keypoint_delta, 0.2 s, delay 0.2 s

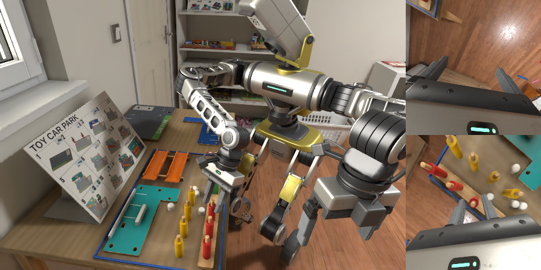R 37 528 493, -27 93 -25, -68 0 74, 38. L 244 372 278, 0 100 0, 99 0 11, 110. Base. Camera 613, 1 51 86, 100 -2 0

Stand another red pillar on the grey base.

R500522500500499500500499500 L500500500 B500500500
